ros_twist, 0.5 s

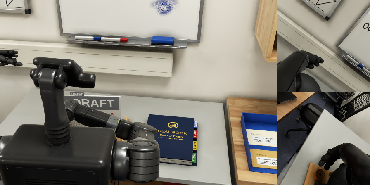R 376 199 912, -1 0 -100, 15 99 0, 33, tips 14 23 124, 24 70 126, 6 70 125, -10 40 66, -21 39 60. L 528 341 1251, 50 -81 -30, -85 -52 -1, 96, tips 15 12 123, 21 -106 124, 4 -106 125, -13 -107 122, -28 -104 102. Base. Camera -687 -277 1823, 86 8 -50, 9 -100 -1

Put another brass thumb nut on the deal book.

right_twist: {linear: {x: -0.001, y: 0.000, z: -0.012}, angular: {x: 0.00, y: 0.00, z: 0.00}}
right_gripper: {position: 0.004}
right_thumb: {thumb_x: 0.000, thumb_y: 0.015, thumb_z: 0.000}
right_index: {index_x: 0.000, index_y: -0.021, index_z: 0.000}
right_middle: {middle_x: 0.000, middle_y: -0.017, middle_z: 0.000}
right_ring: {ring_x: 0.000, ring_y: 0.000, ring_z: 0.000}
right_little: {little_x: 0.000, little_y: 0.000, little_z: 0.000}
left_twist: {linear: {x: 0.000, y: 0.000, z: 0.000}, angular: {x: 0.00, y: 0.00, z: 0.00}}
left_gripper: {position: 0.096}
left_thumb: {thumb_x: 0.000, thumb_y: 0.000, thumb_z: 0.000}
left_index: {index_x: 0.000, index_y: 0.000, index_z: 0.000}
left_middle: {middle_x: 0.000, middle_y: 0.000, middle_z: 0.000}
left_ring: {ring_x: 0.000, ring_y: 0.000, ring_z: 0.000}
left_little: {little_x: 0.000, little_y: 0.000, little_z: 0.000}
cmd_vel: {linear: {x: 0.000, y: 0.000}, angular: {z: 0.000}}
